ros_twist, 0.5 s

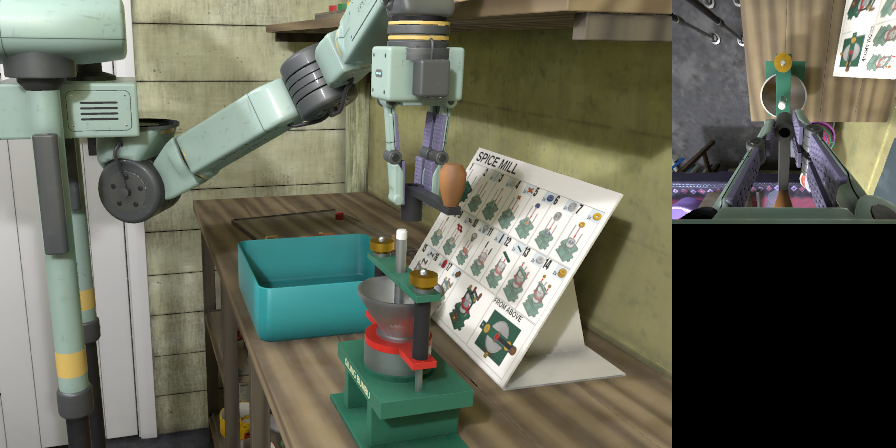R 505 -501 300, 0 0 -100, 100 0 0, 21. Base. Camera 218 -1175 448, 28 93 -25, 96 -28 1

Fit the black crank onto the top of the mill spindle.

twist: {linear: {x: -0.005, y: 0.018, z: -0.011}, angular: {x: 0.00, y: -0.02, z: 0.02}}
gripper: {position: 0.013}
cmd_vel: {linear: {x: 0.000, y: 0.000}, angular: {z: 0.000}}
